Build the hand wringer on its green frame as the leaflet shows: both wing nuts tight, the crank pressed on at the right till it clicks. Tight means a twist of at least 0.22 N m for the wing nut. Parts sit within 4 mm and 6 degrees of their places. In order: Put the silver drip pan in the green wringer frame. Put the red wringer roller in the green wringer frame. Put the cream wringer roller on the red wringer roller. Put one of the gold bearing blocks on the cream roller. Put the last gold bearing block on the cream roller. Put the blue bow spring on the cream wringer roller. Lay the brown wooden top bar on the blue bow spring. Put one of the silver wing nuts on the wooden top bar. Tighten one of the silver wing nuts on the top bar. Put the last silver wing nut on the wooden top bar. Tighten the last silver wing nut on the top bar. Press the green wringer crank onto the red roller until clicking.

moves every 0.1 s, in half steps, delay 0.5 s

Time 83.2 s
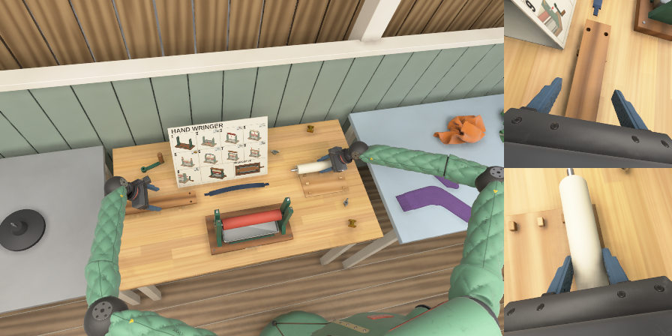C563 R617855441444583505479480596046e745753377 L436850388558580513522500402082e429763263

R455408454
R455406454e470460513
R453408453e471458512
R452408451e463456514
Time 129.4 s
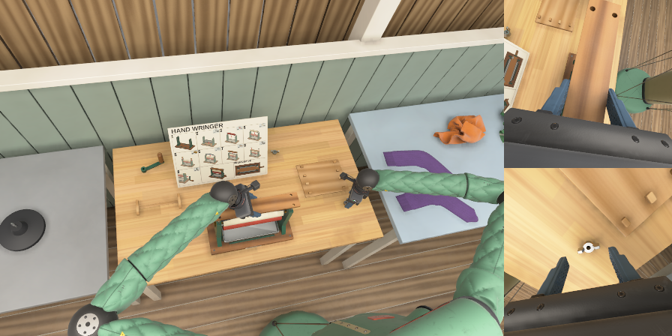C563 R647852398500600500539500592066e762755365 L536799365558581513522500402058e427744257

L499498498
hold
L500496497
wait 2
L500502497
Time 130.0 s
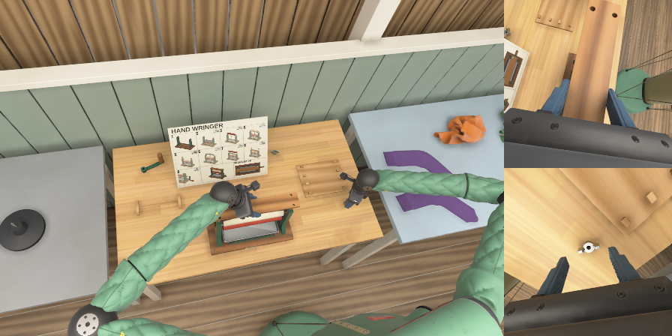C563 R647852398500600500539500592066e762755365 L535799365558581513522500402058e427744257

L499508496500500497500
L499506496
hold
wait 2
L500502497
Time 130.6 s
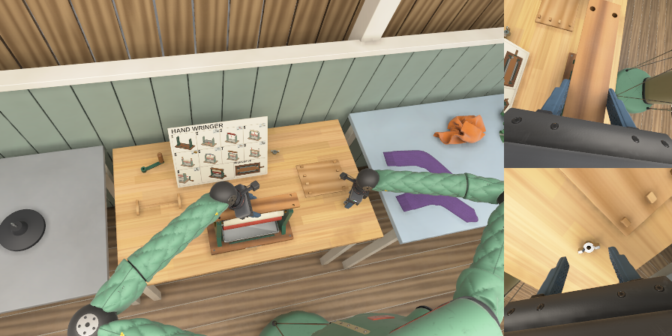C563 R647852398500600500539500592066e762755365 L535800365558581513522500402058e427745257

L500506497
L500508497
L502508499
L502508499
L500506497
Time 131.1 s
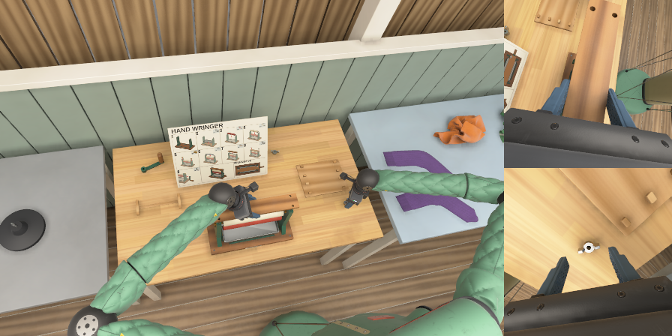C563 R647852398500600500539500592066e762755365 L535801364559580513522500402058e427745256

L500506497
L502506499
L502508499
L500506497
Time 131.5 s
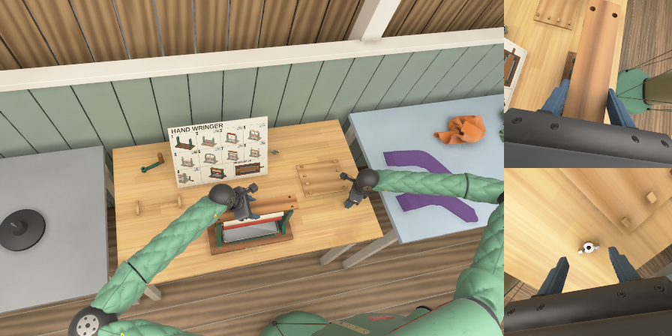C563 R647852398500600500539500592066e762755365 L535803364559580513522500402058e427746257

L500506497
L502506499
L502504499
hold
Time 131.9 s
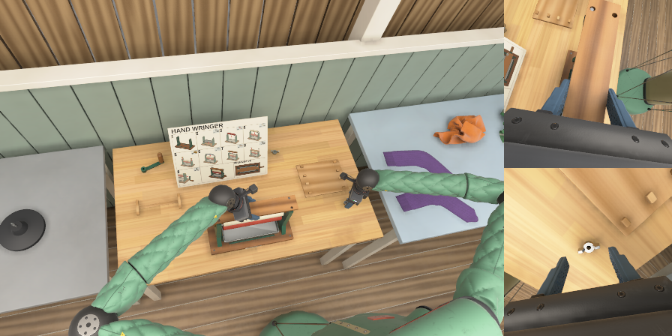C563 R647852398500600500539500592066e762755365 L535805364559580513522500402058e427747257

hold
L502498496500500500521
hold
hold
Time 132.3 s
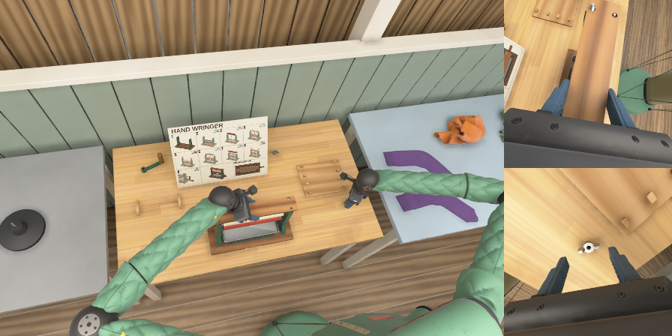C563 R647852398500600500539500592066e762755365 L535807364559580513522500402058e427748257

L502498499
L502494499
L502474499e501486512
L500452497
L496428498498494501500
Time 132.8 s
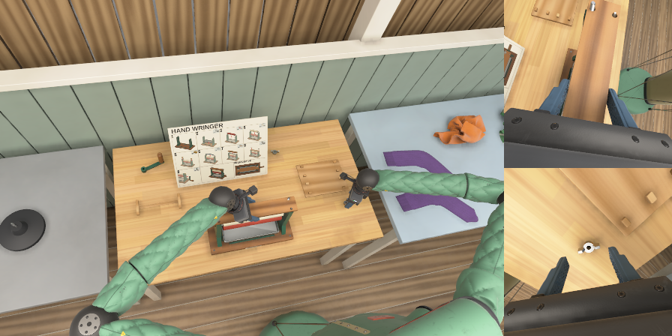C563 R647852398500600500539500592066e762755365 L535808364558580513522500403072e427748257

L485422494500488503500
L451448480498482504500
L414482468498476504500
L397504461498474504500e489504407
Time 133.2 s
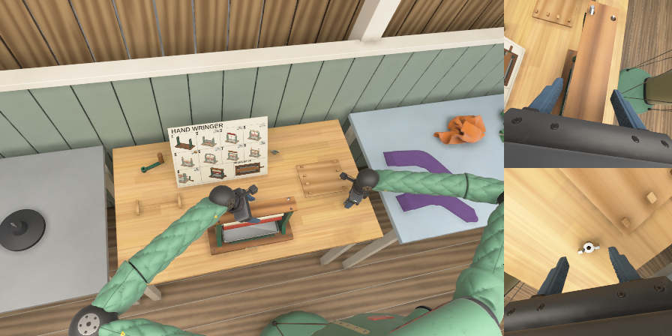C563 R647852398500600500539500592066e762756365 L535805364559580513522500402079e427747257

L397506461498474504500e493502409
L395504462497472502500e496502407
L395506462498472504500e500506409
L399504464500474503500
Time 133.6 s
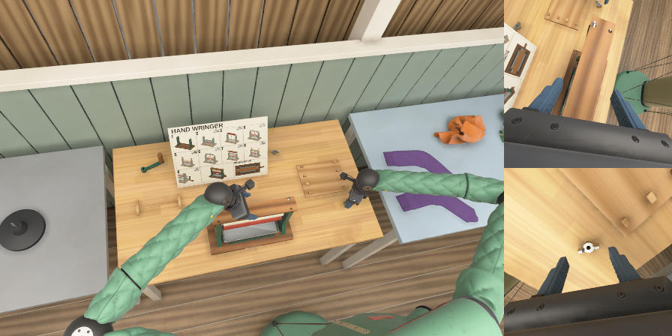C563 R647852398500600500539500592066e762756365 L528793362555582518533499405079e426742250

L401504463500474503500
L398504463500472503500
L397504461500472500500
L399502461500474500500
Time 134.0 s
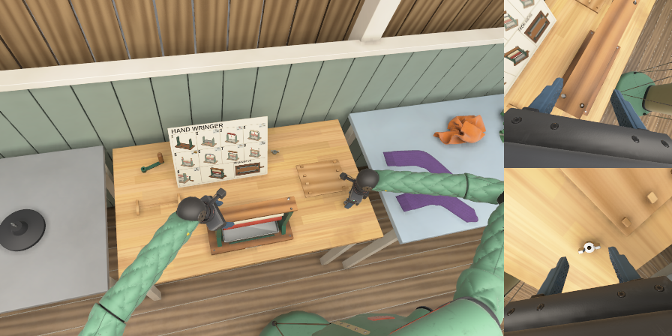C563 R647852397500600500539500592066e762755365 L504794354549583528551499414079e424743227

L398502463501472502500
L402502465501472502500
L409502467503476500500
L429500474502482499500e513506465
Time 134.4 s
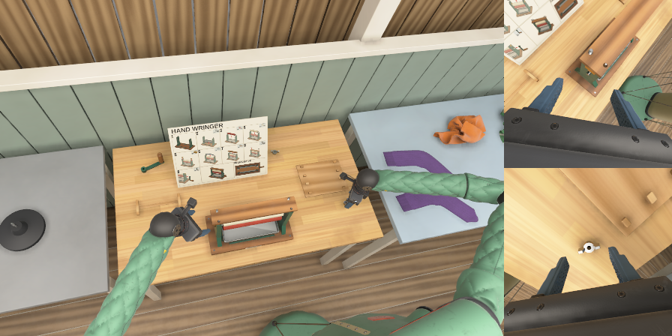C563 R647852398500600500539500592066e762755365 L482796347541584537567500426079e425745207

L451500480500486500500e507506479
L477498490e502504496
L495496496501498502500e499500506
Le497500510
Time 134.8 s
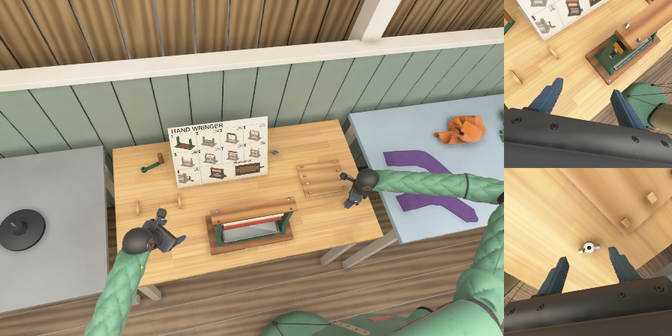C563 R647852398500600500539500592066e762755365 L460797339533583545581500441079e429745190

hold
hold
hold
hold
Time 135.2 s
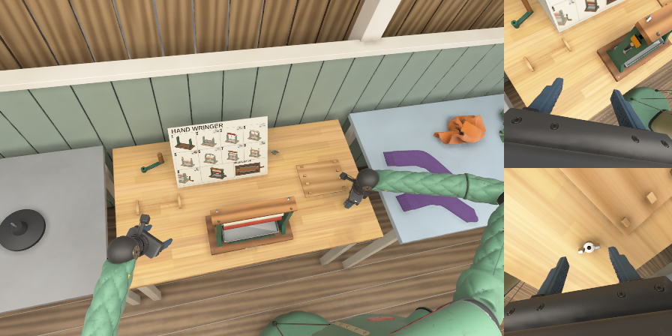C563 R647852398500600500539500592066e762756365 L451798336530583548585500447079e431746183

hold
L504496499
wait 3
R504514499500496500500
R506530501500492500500
